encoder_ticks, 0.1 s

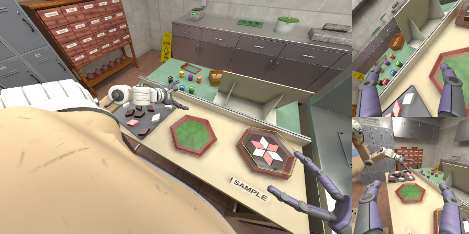R joints 8 38 -4 122 -60 20 138, 326 -109 299, 17 98 -7, 98 -17 -2, 126, tips 0 -74 146, 0 74 147. L joints -15 38 17 136 -44 -45 121, 424 351 221, 87 -10 -47, -37 -78 -50, 126, tips 0 75 146, 0 -74 147. Torso joints 619. Base. Head 44 52. Camera 68 52 631, 44 43 -79, 69 -72 0
2139,2484,2007,3431,1360,2278,3622,126,0,-74,146,0,74,147,1881,2480,2238,3593,1550,1541,3429,126,0,75,146,0,-74,147,619,0,0,2048,2547,2641

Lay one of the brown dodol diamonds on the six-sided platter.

2140,2484,2006,3431,1360,2278,3622,126,0,-74,146,0,74,147,1776,2420,2334,3576,1607,1475,3579,126,0,75,146,0,-74,147,619,0,0,2048,2547,2641
